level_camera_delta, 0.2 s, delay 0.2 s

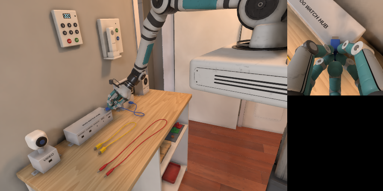R -224 422 854, -69 68 -24, 33 59 74, 15, tips 0 -18 145, 19 -5 147, 6 6 144, 13 -17 94, -8 -4 145. Base. Camera 512, -3 39 92, 100 9 0

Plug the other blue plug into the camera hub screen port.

R539501478500500497499t500501499i498501499m489487488r500500500l515507490 B500500500
